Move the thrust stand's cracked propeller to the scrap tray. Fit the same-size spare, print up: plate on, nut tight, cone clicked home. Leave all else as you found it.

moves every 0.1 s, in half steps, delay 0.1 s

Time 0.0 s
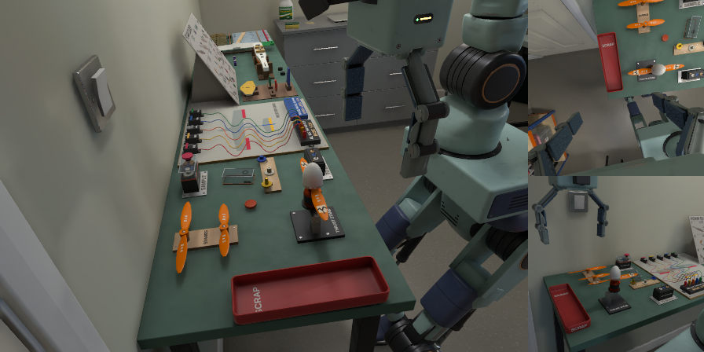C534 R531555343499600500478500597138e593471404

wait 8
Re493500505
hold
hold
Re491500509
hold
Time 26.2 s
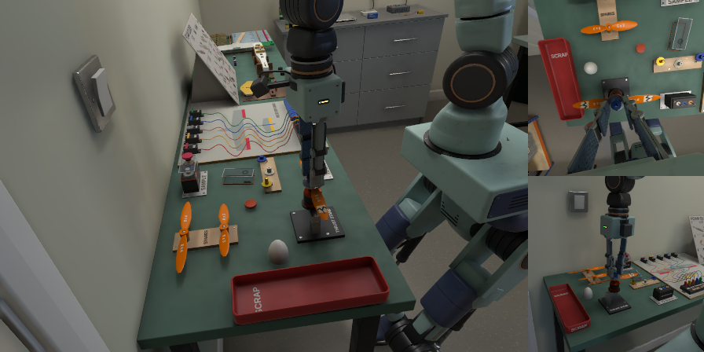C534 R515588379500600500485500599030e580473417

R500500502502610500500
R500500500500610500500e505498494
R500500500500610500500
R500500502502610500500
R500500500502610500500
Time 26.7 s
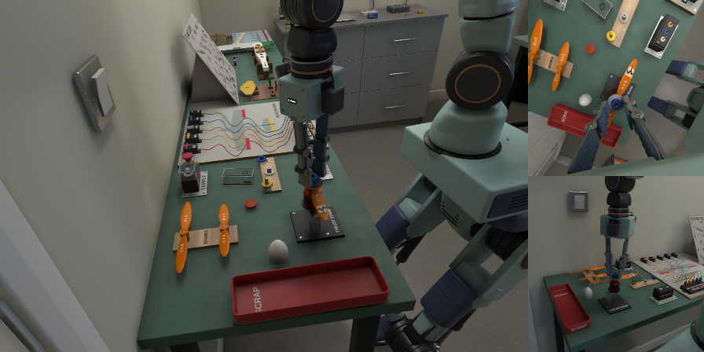C534 R515588379500600500578500563030e582473413

R500500500500610500500
R500500500500608500500
R500500500502606500500
R500500500502598500500
R500500500500572500500
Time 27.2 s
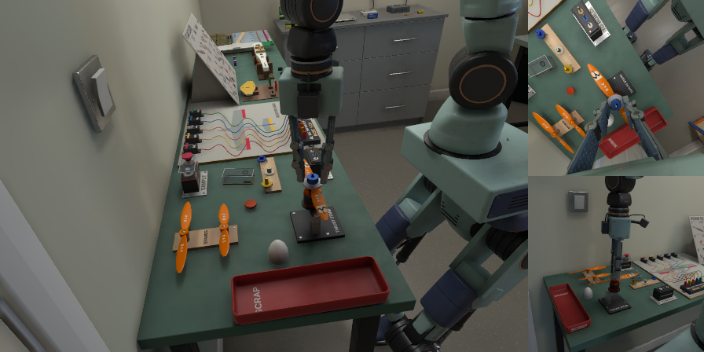C534 R515588379501600500594500466030e583472411

R500500500500548500500
R500500500502524500500
hold
hold
R500500500500498500470
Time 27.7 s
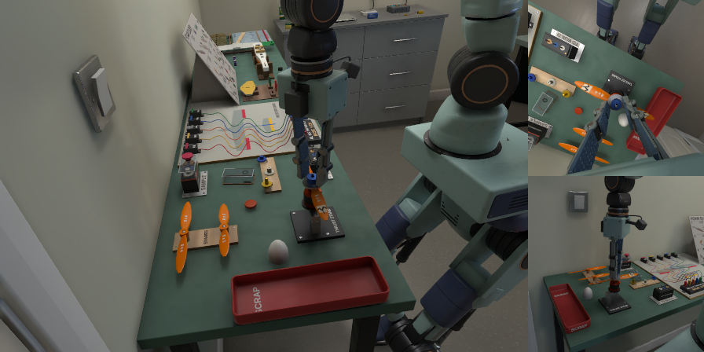C534 R515588379500600501574500432030e583472410

hold
hold
hold
hold
hold
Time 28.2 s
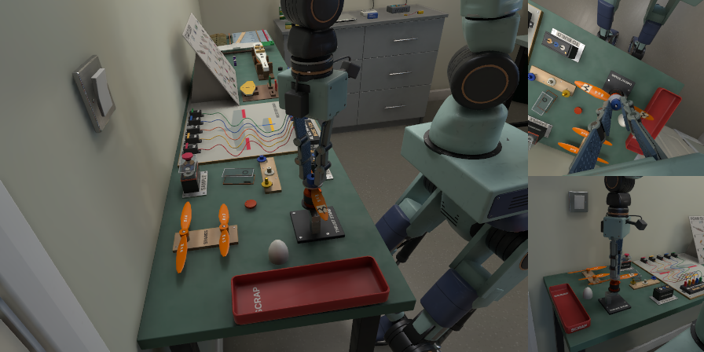C534 R515588379500600501574500433020e583472410

R500500500500498500500
R500500500498486500500
R500500500498468500500
R500500500500438500500e497500508
R500500500498412500500
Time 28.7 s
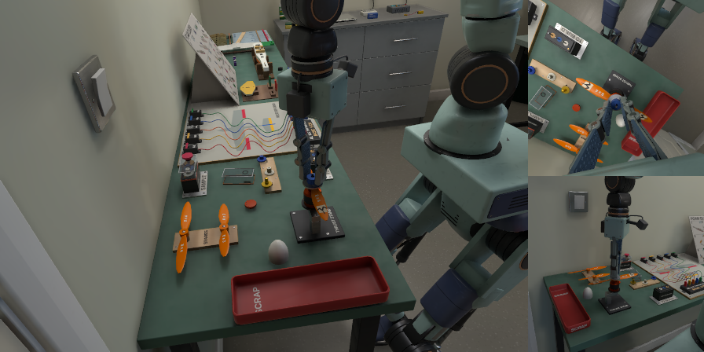C534 R515588379500600501585500448020e583472411

R500500500498400500500
R500500500498392500500
R500500500498390500500
R500500500500388500500e495502512
R500500500500390500500
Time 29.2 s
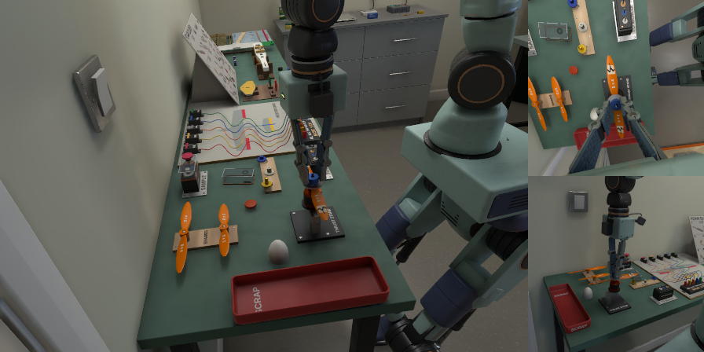C534 R515588379500600501591500541020e582472413

R500500500498390500500
R500500500498388500500
R500500500498390498500
R500500500498390498500e490504519
R500500500498390500500
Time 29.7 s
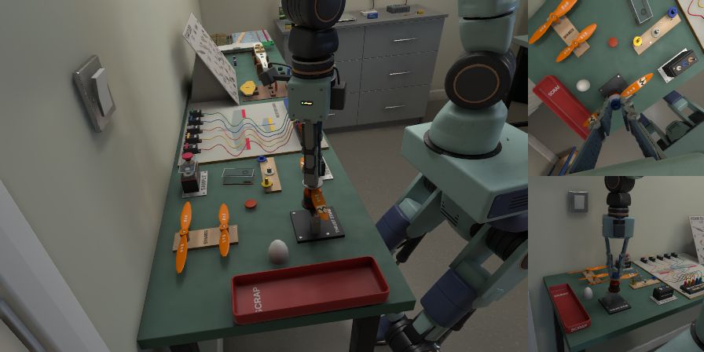C534 R515588379500600501520499598020e581473414

R500500500498390500500e487504527
R500500500498390498500
R500500500498388498500
R500500500498390498500e476514546
R500500500498390498500
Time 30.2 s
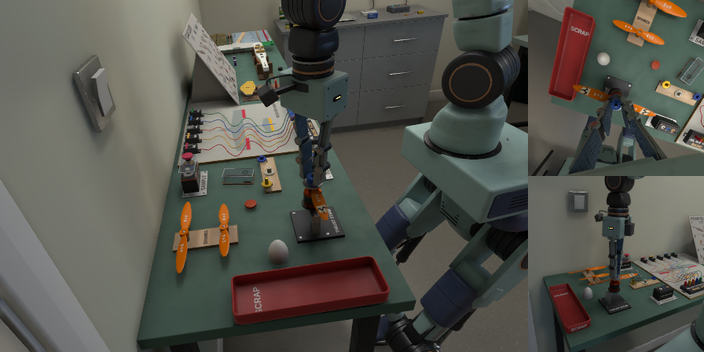C534 R515588379499600501426499567020e578474421

R500500500498388498500
R500500500498390498500e455532570
R500500500498390496500
R500500500500390496500
R500500500500392496500
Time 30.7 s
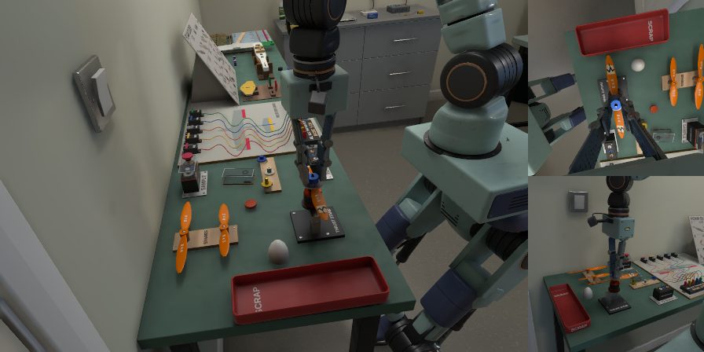C534 R515588379499600500405499469020e569480438

R500500500500396496500
R500500500500404496500
R500500500500426498500
R500500500500454498500
R500500500500478498500
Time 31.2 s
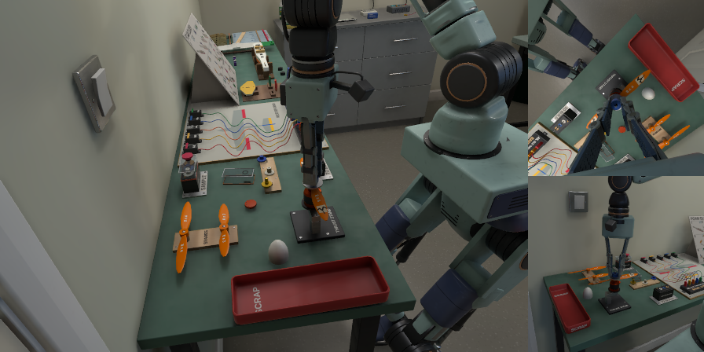C534 R515588379499600500465500406020e558492451

hold
hold
R500500500500500498510
hold
hold
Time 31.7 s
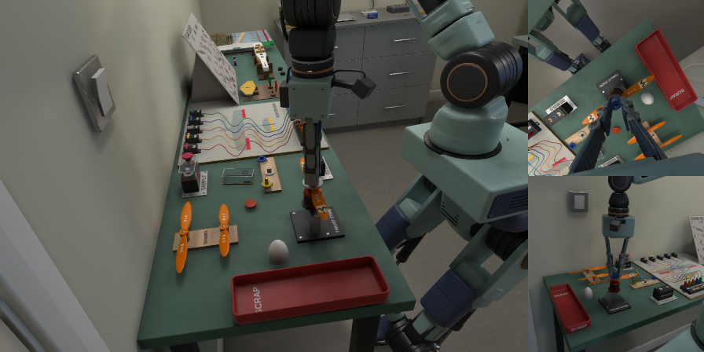C534 R515588379500600500475500403020e557493452

hold
hold
hold
hold
hold
R500500500500504500500
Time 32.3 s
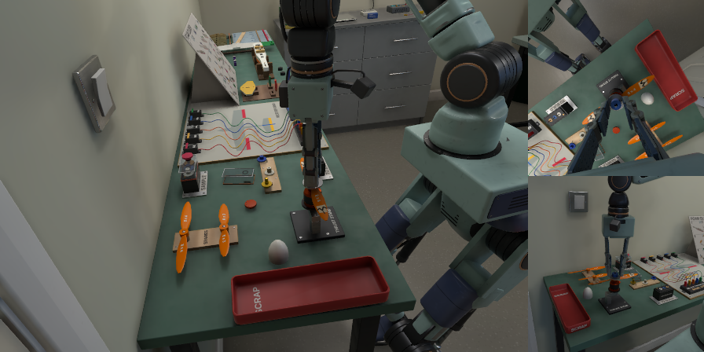C534 R515588379500600500475500403030e557494452

R500500500500516500500
R500500500500532500500
R500500500502560500500
R500500500502588500500
R500500500500602502500
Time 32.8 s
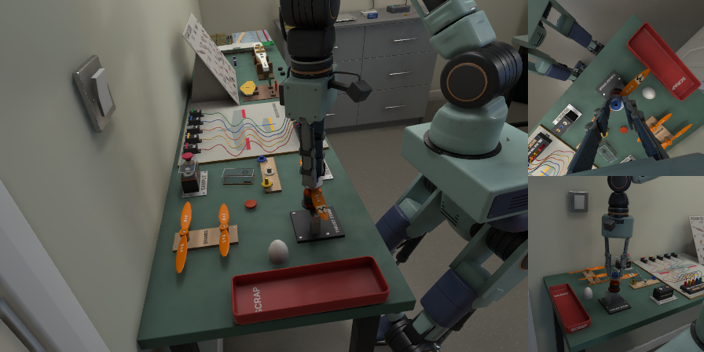C534 R515588379501600500451501413030e560490449

R500500500500606502500
R500500500500610500500e539462443
R500500500502610500500
R500500500502610500500
R500498500500608500500
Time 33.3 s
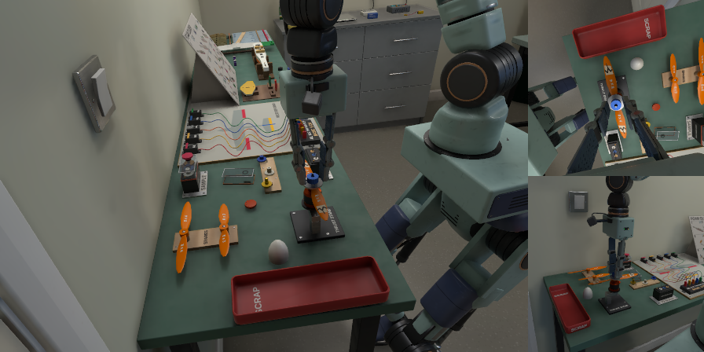C534 R515588379500600501400500506030e573477429

R500498500500610500500
R500500500500610500500e524488456
R500500500502610500500
R500500500502610500500
R500500498502608502500
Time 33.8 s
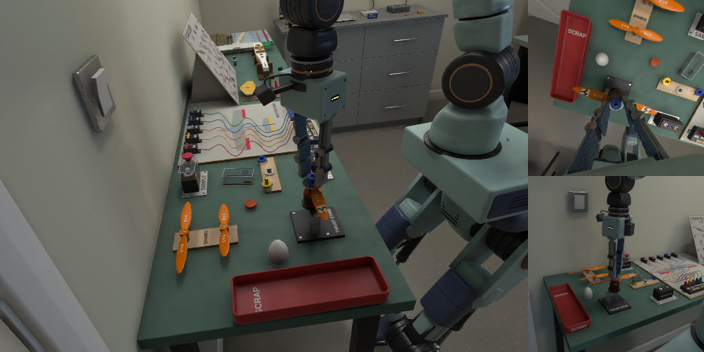C534 R515588379500600500455500589030e580473417

R500500500500608500500
R500500500500610500500
R500500502502610500500e503498494
R500500500502610500500
R500500500500610500500
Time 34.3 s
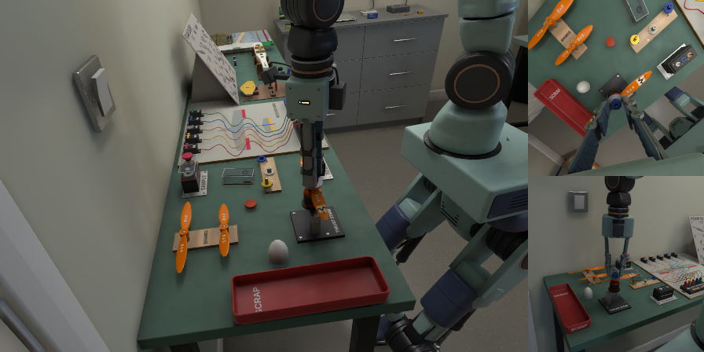C534 R515588379500600500545499589030e582473414

R500500500500610500500
R500500500500610500500
R500500500502610500500
R500500500502610500500
R500500500500606500500
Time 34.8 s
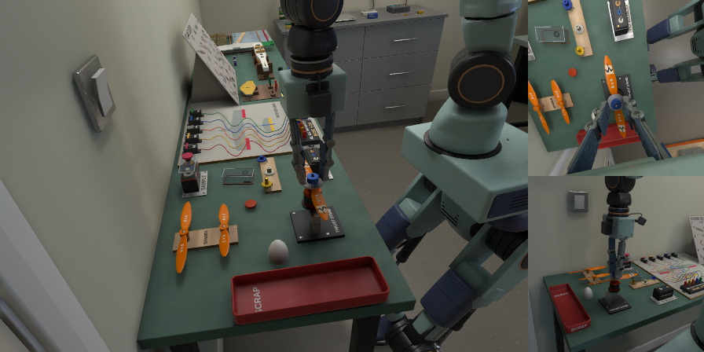C534 R515588379501600500600499506030e582472412

R500500502500598500500
R500500500502572500500
R500500500502546500500
R500500500500522500500
hold
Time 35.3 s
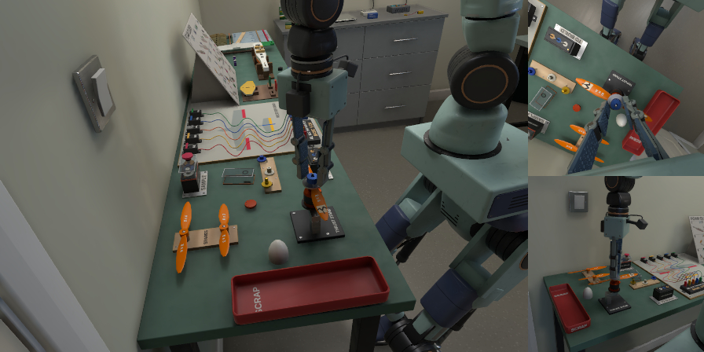C534 R515588379500600500575500433030e583472410

hold
R500500500500500500470
hold
hold
hold
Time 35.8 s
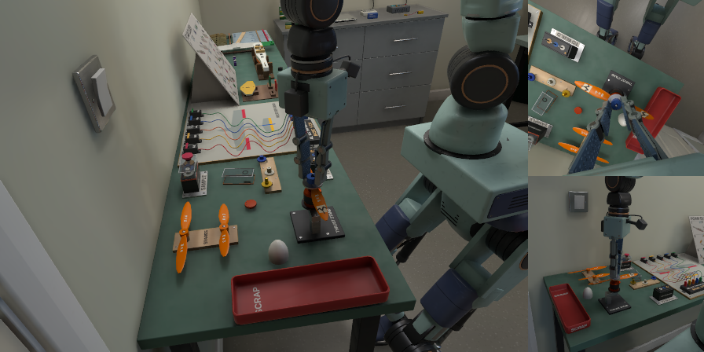C534 R515588379501600500574500433021e583472410

hold
hold
R500500500500498500500
R500500500500484500500
R500500500500466500500
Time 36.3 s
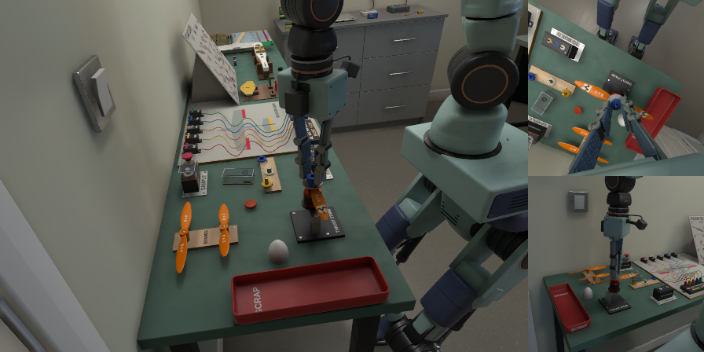C534 R515588379500600500577500437020e583472410

R500500500500440500500e497502508
R500500500500414500500
R500500500498398500500
R500500500498392500500
R500500500498390500500
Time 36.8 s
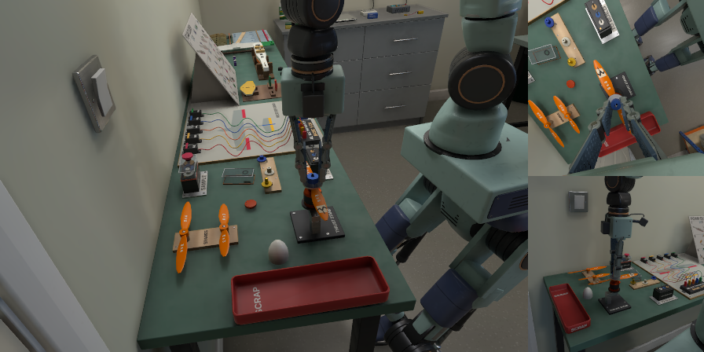C534 R515588379500600501599500511020e583472412

R500500500498388500500e495500510
R500500500498390500500
R500500500498392500500
R500500500498390500500
R500500500498390500500e493502515
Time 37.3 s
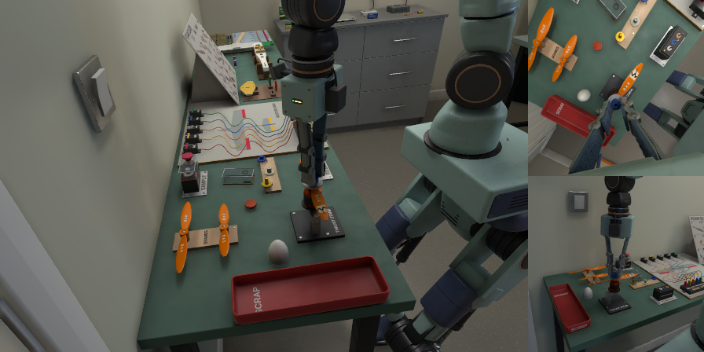C534 R515588379500600501550499587020e582472413

R500500500498390498500
R500500500498390498500
R500500500498390500500
R500500500498388500500e487506529
R500500500498390498500
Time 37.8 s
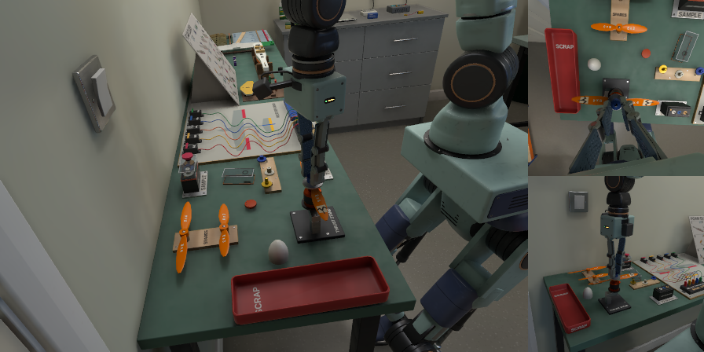C534 R515588379500600501441499581020e580473419

R500500500498390498500
R500498500498390498500
R500498500498390498500e466522561
R500498500498390496500
R500498500498392496500
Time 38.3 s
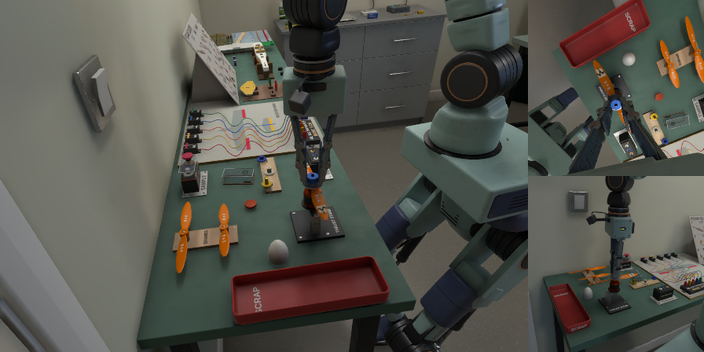C534 R515588379499600501400499500020e575476428

R500496500500390496500
R500496500500390496500
R500496500498394496500
R500496500500404498500
R500494500500426498500
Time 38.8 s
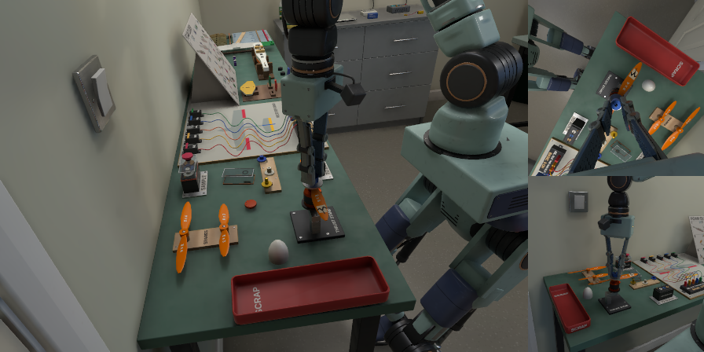C534 R515588379500600500447500415020e563486446

R500494500500454498500
R500494500500478500500
R500494500500494500500
hold
hold
R500494500500500500510
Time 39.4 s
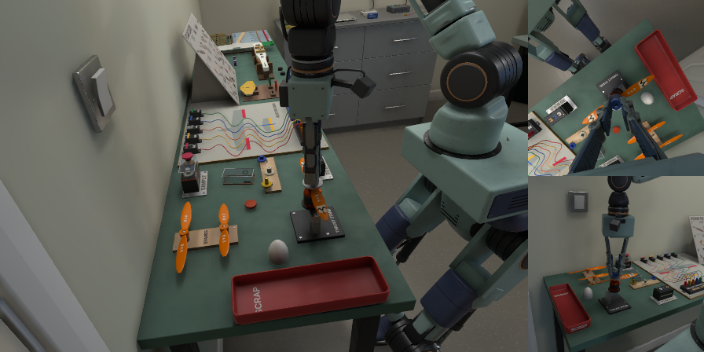C534 R515588379500600500475500403020e558492451

hold
hold
hold
R502502500500508500500
R502502500500522500500
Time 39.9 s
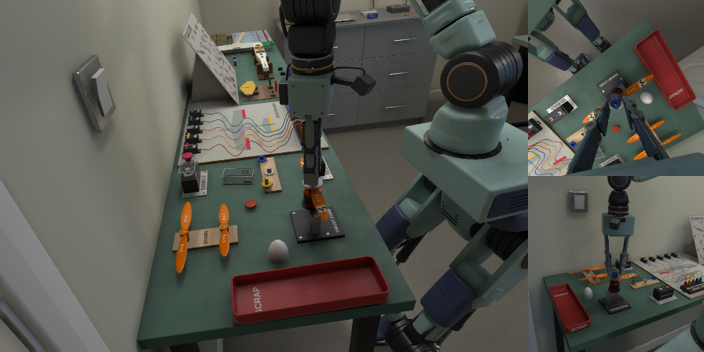C534 R515587379500600500474500403030e559491451

R500500500500548500500
R500500502500576500500
R500500500502596500500
R500502500502604500500e539460447
R500500498500610500500
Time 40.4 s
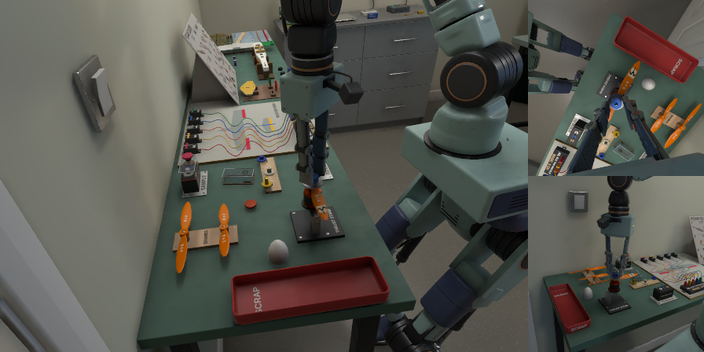C534 R515587379500600500429500430030e565484443

R500500502500610500500
R500500500502610500500
R500500498502610500500
R500500500500610502500
R500500500500610502500e526486456
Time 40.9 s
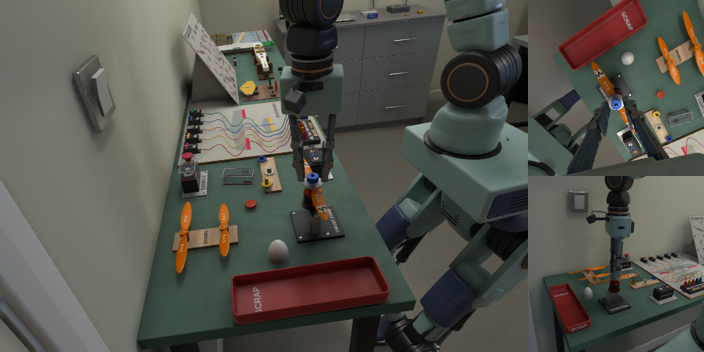C534 R515587379501600501404500527030e576475426

R500500500500608500500
R500500500500608500500
R500500500502610500500
R500500500502612500500
R498500502500610500500
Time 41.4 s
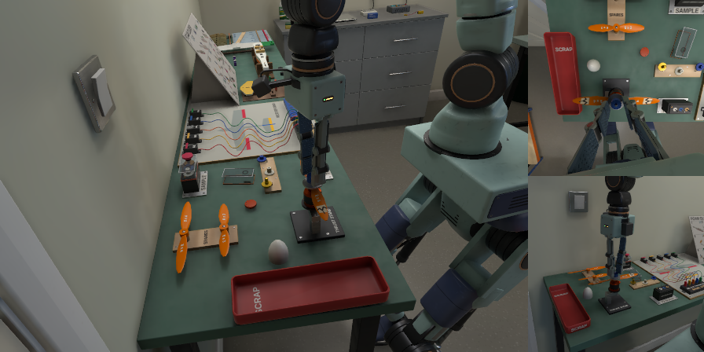C534 R515587379500600500474500597030e581473416

R500500500500610500500
R500502500500610500500
R500502500500610500500
R502500500502610500500
R500500500502610500500
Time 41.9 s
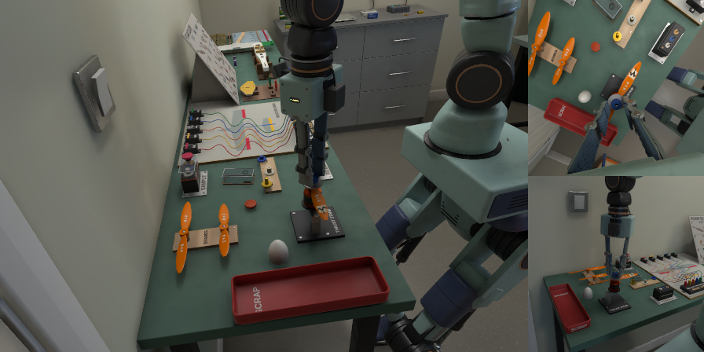C534 R515588379500600500578500563030e583472412

R500500500500608500500
R500500502500610500500
R500500500500608500500
R500502500502602500500e498502504
R500502500502586500500
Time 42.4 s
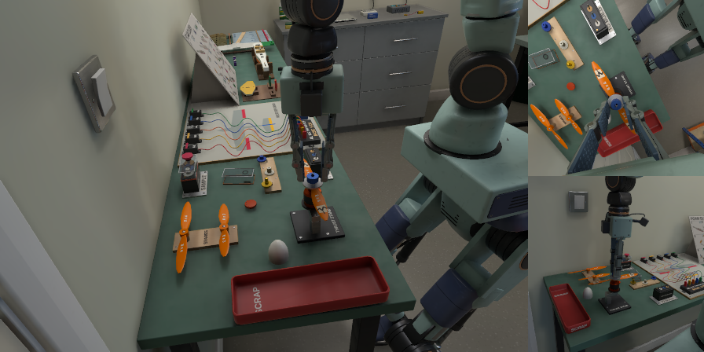C534 R515588379500600500597500476030e583472411

R500500500500560500500
R500500500500534500500
R500500500500514500500
hold
R500500500500500500500
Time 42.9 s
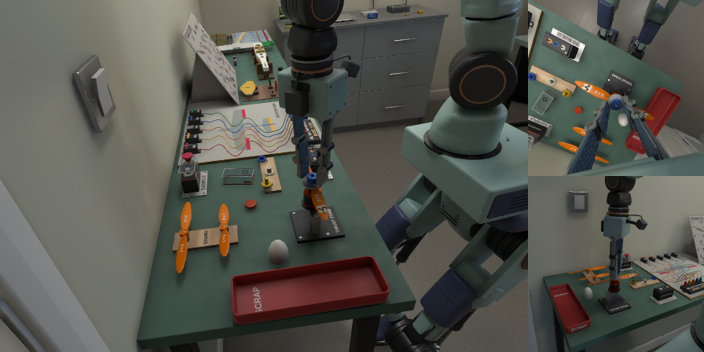C534 R515588379500600500574500433030e583472411

R500500500500500500470
hold
hold
hold
hold
hold
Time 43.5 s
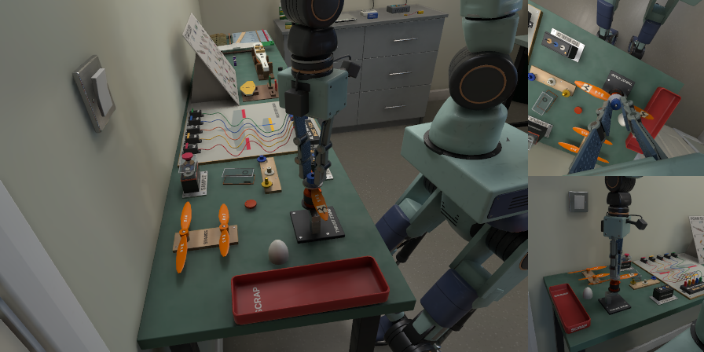C534 R515588379500600500574500433021e583472411

R500500500500492500500
R500500500500478500500
R500500500500454500500
R500500500500424500500
R500500500500404500500
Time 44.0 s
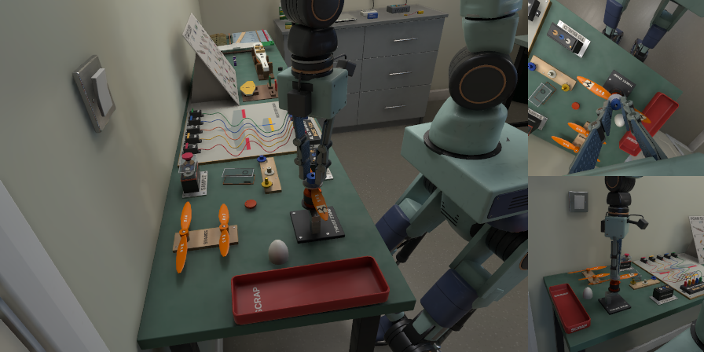C534 R515588379500600500589500454020e583472411

R500500500498394500500
R500500500498390500500
R500500500498390500500e495500510
R500500500500388500500
R500500500498390500500
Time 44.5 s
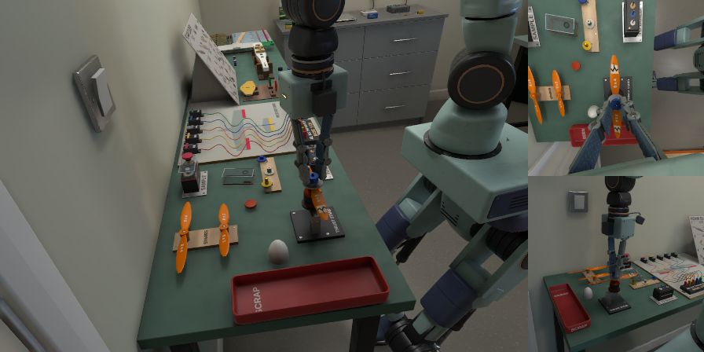C534 R515588379500600500591500541020e583472412

R500500500498390498500
R500500500500390500500e493502513
R500500500498390500500
R500500500498390498500
R500500500500390500500
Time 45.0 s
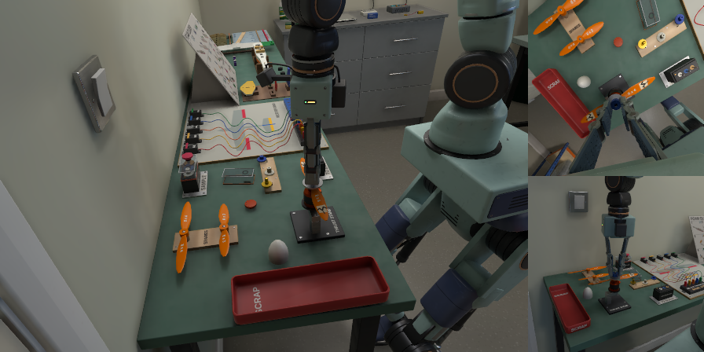C534 R515588379500600500510500599020e581473415

R500500500498390500500e490506523
R500500500498390498500
R500498500498390498500
R500498500498390498500e476512544
R500498500498390498500
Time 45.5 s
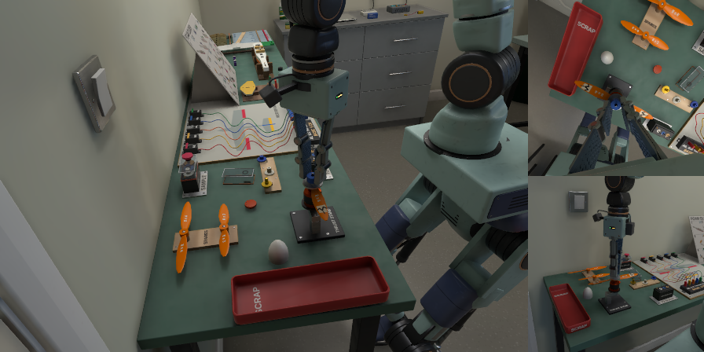C534 R515588379500600501414499550020e578474423

R500498500498390498500e464522563
R500496500498388498500
R500496500498390498500
R500496500500392496500
R500494500500394496500
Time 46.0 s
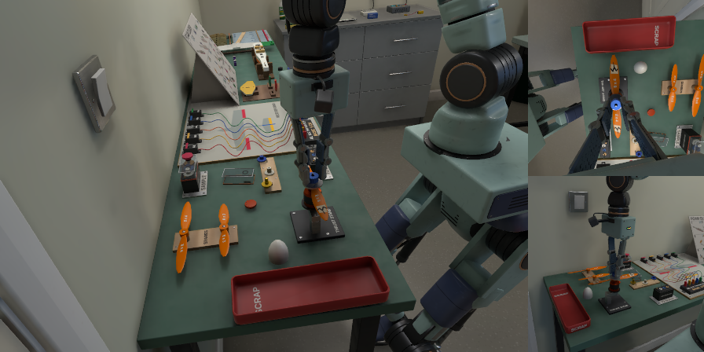C534 R515588379499600500409499459020e570480437

R500498500498396498500
R500500500498414500500
R502500500500440500500
R500500498500466500500
hold
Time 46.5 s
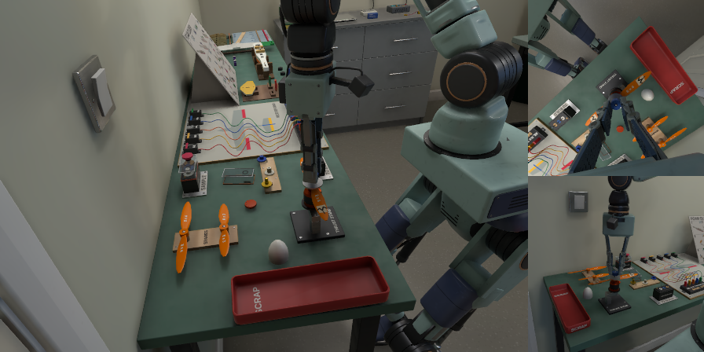C534 R515587379500600500472500404020e559491450

R500500500500498500500
hold
hold
R500492500
R500482500500502500500
R500468500500510500500
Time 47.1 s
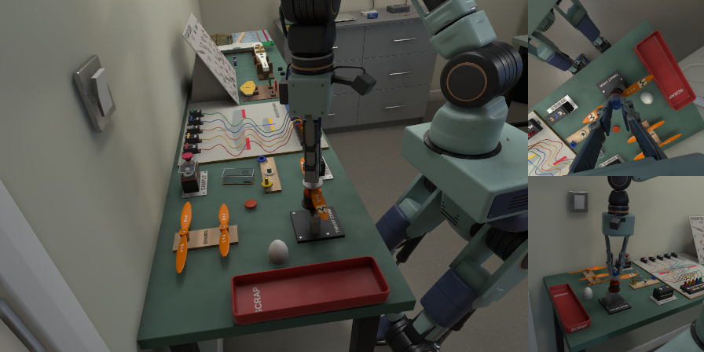C534 R515586379500600500475500403020e560491450

R498460500500518500500
R486462497500526500500
R470470493500534500500
R455486490500538498500
R443502489502538500500e469502467
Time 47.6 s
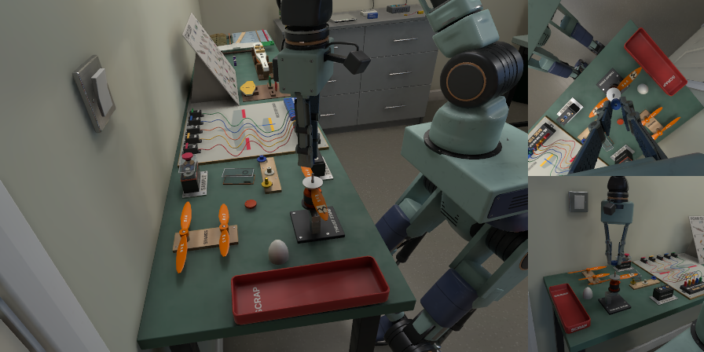C534 R511577378500600500453500412020e561487445

R445528489502538502500
R453552492500538502500
R462574495500538502500
R472590495500538502500
R484596497500538502500
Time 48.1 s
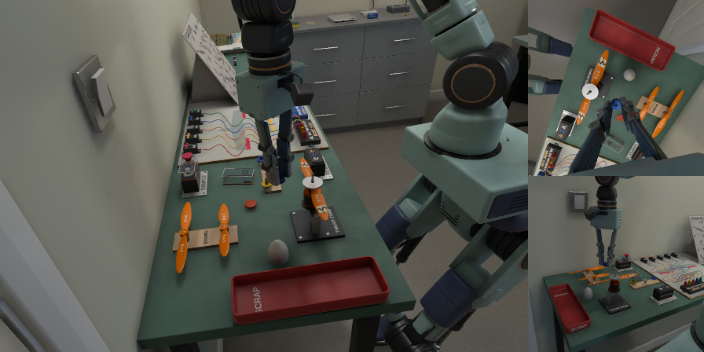C534 R499587376501600501427501432020e552490439

R492596499500536502500
R496588500500528502500e465524491
R498574500500520502500e468524495
R500554500
R500534500500504502500
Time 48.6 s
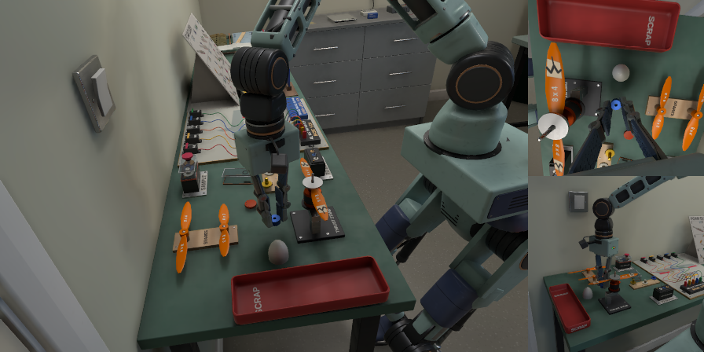C534 R496611375501600501410501456020e542497435

R502520500
R500512500500500500517
hold
hold
hold
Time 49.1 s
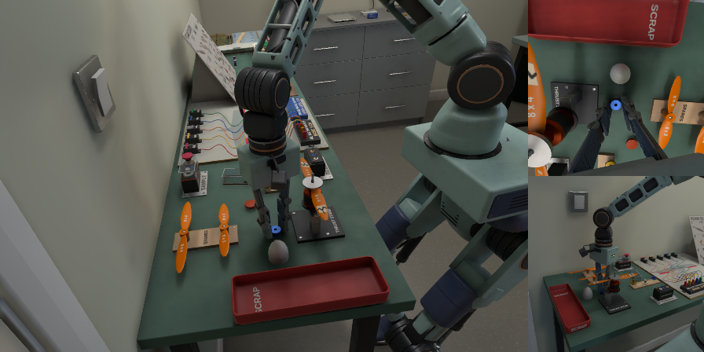C534 R496617375500600501410500457028e539498434

hold
hold
R500492500
R502480500
R502460500500504500500
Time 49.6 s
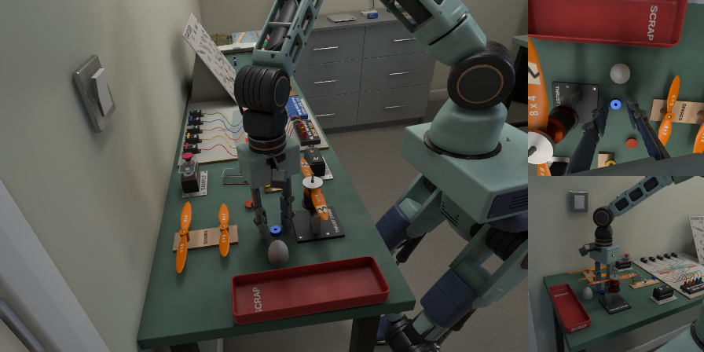C534 R496615375500600501410500457037e540497434

R502446500500512500515
R502438500500522500500
R504436500500530500500
R506436501500536500500
R510436501500538500500e541470492
